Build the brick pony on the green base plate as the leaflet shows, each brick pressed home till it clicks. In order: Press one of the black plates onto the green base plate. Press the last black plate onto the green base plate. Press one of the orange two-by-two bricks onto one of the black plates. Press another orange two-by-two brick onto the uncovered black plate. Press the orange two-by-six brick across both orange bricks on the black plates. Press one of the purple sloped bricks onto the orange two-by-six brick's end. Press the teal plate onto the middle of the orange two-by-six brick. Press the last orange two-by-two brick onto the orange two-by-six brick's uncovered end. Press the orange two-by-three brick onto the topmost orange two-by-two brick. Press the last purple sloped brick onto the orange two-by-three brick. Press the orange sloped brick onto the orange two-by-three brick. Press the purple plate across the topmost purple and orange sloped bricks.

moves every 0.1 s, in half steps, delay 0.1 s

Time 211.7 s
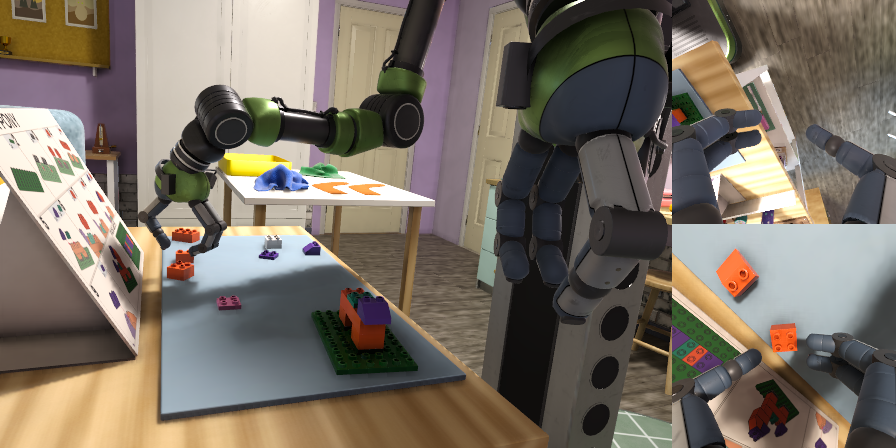C511 R440557438500600500596500473043t500469629i512529630m488529630e532496487 L531521311500600499490499401043t500531629i512470631m488470630e586500394

R502548502i500495500m500495500
R502540502t500504500
R502528502500500500500t500504500i500495500m500495500
Rt500504500i500495500m500495500
R502510502t500504500i500495500m500495500
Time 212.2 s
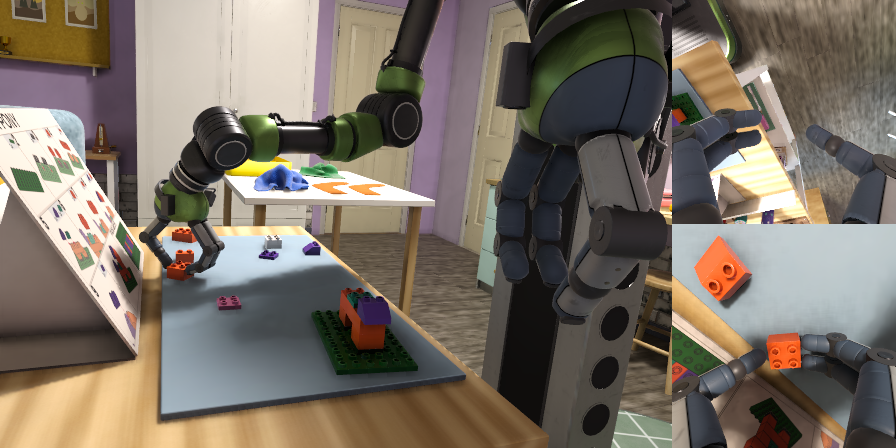C511 R440565438500600500596500473032t500474629i512524630m488524630e531496487 L531521311500600499490499401043t500531629i512470631m488470630e586500394

Rt500504500i500495500m500495500
Rt500502499i500499499m500499499
Rt500507496i500495497m500495497
Rt500513493i500491496m500491496
Rt500514493i500490496m500490496
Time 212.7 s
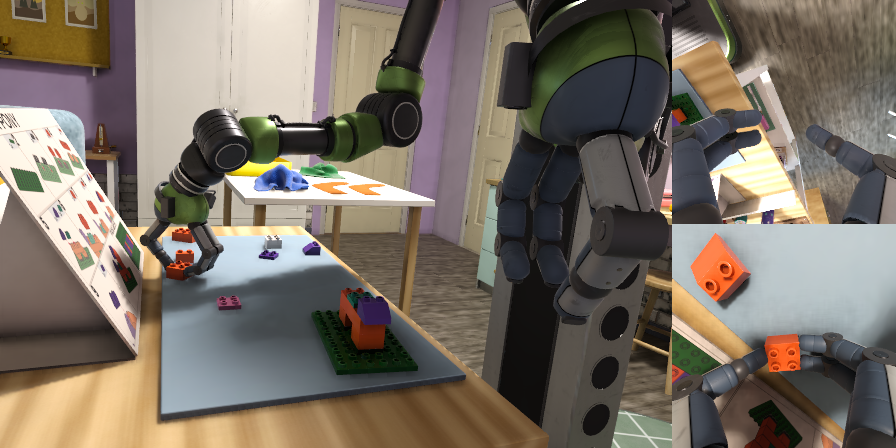C511 R440565438500600500596500473027t500477628i512521630m488521630e531496486 L531521311500600499490499401043t500531629i512470631m488470630e586500394

R504500501i500490496m500490496
R506496501i500489496m500489496
R512492498500498500500
R525484490500496500500
R543478479500492500500
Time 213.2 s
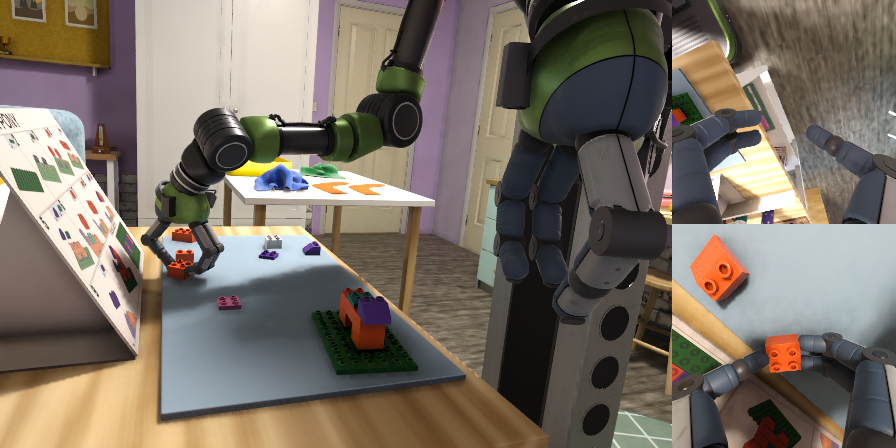C511 R441565438500600500596500474026t500478628i512521630m488521630e531496487 L531521311500600499490499401043t500531629i512470631m488470630e586500394

R569472464500486500500
R591468450500482500500
R610468441500478500500
R621468433500476500500
R628470430500474500500
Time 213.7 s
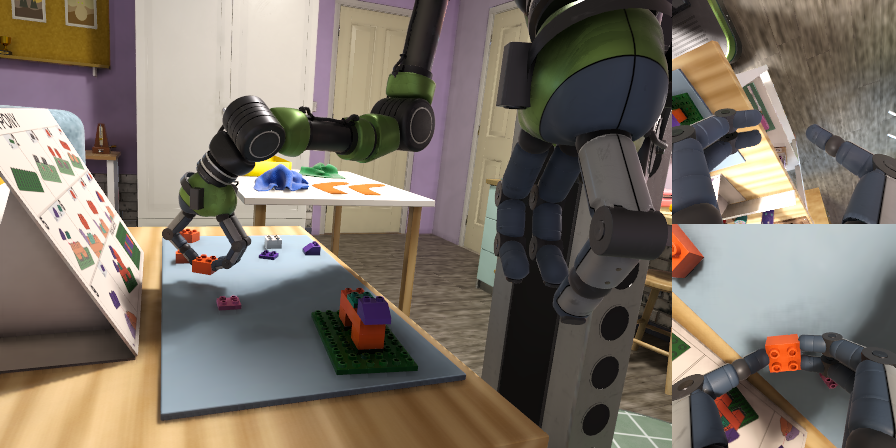C511 R455559430500600500599500483026t500478628i512521630m488521630e538498489 L531521311500600499490499401043t500531629i512470631m488470630e586500394

R630472430500474500500
R630472430500474498500
R630472430500474498500
R630472430500474498500
R632472429500474498500
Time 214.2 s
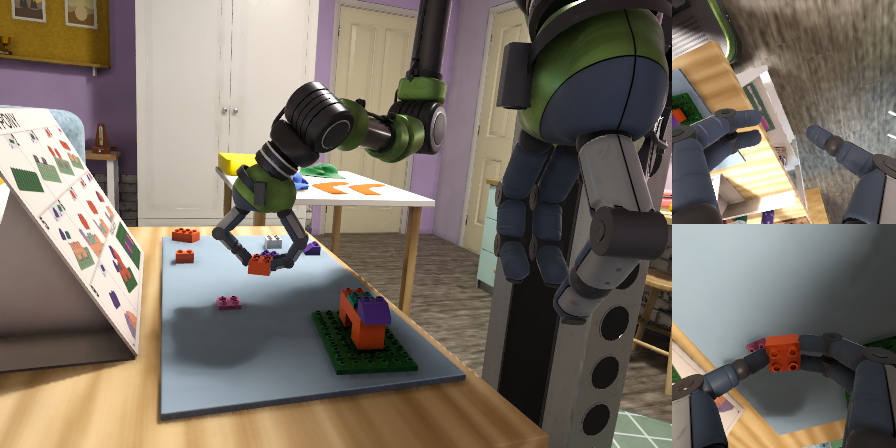C511 R479553416499600500600501500026t500478628i512521630m488521630e545499492 L531521311500600499490499401043t500531629i512470631m488470630e586500394

R632476429500474498500
R628478430500474498500
R617482436498476498500
R601486447500480498500
R575492461500484498500
